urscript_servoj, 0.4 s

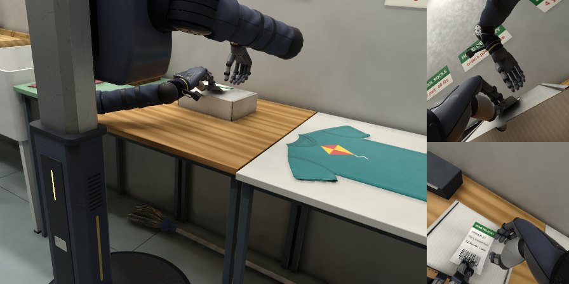R joints 73 21 -75 84 61 -84 67, 581 -38 124, -34 13 -93, 94 -7 -35, 30, tips 15 24 124, 21 70 125, 4 69 125, -13 70 121, -28 72 109. L joints 3 11 -49 107 -81 -47 84, 516 5 104, 86 -7 -50, -50 1 -87, 0, tips 16 -38 124, 24 -50 125, 7 -48 125, -10 -43 56, -22 -42 51. Torso joints 699. Base. Camera -635 -730 445, 79 48 -39, 54 -84 6
servoj([1.2760, 0.3732, -1.3174, 1.4589, 1.0565, -1.4676, 1.1607]) # right
rq_move(175) # right
set_thumb([0.015, 0.024, 0.124]) # right
set_index([0.021, 0.070, 0.125]) # right
set_middle([0.004, 0.069, 0.125]) # right
set_ring([-0.013, 0.070, 0.121]) # right
set_little([-0.028, 0.072, 0.109]) # right
servoj([0.0526, 0.1938, -0.8582, 1.8660, -1.4063, -0.8171, 1.4671]) # left
rq_move(255) # left
set_thumb([0.016, -0.038, 0.124]) # left
set_index([0.024, -0.050, 0.125]) # left
set_middle([0.007, -0.048, 0.125]) # left
set_ring([-0.010, -0.043, 0.056]) # left
set_little([-0.022, -0.042, 0.051]) # left
set_torso([0.699])
set_base([0.000, 0.000, 0.0000])

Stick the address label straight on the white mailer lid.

servoj([1.2796, 0.2514, -1.3578, 1.3584, 1.0310, -1.4378, 1.2004]) # right
servoj([0.0529, 0.1935, -0.8587, 1.8648, -1.4069, -0.8170, 1.4684]) # left
set_thumb([0.013, -0.053, 0.119]) # left
set_index([0.022, -0.043, 0.122]) # left
set_middle([0.006, -0.042, 0.121]) # left
set_ring([-0.011, -0.042, 0.056]) # left
set_base([0.000, 0.000, -0.0004])
